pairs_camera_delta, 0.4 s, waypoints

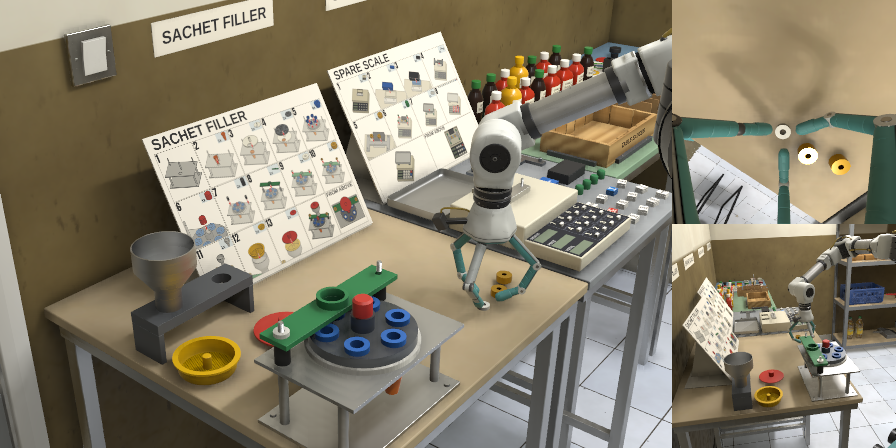R 250 146 1472, 1 90 44, 48 -39 79, 35, tips 0 -24 168, 21 12 167, -21 12 168. Base. Camera 776, -1 -90 -44

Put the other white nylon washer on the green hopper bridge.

position x=-2 y=+11 z=+4 grip=-11 thumb thumb_x=+0 thumb_y=+5 thumb_z=+0 index index_x=-4 index_y=-2 index_z=+0 middle middle_x=+5 middle_y=-3 middle_z=+0 | base forward=+0 left=+0 turn_left=+0.0
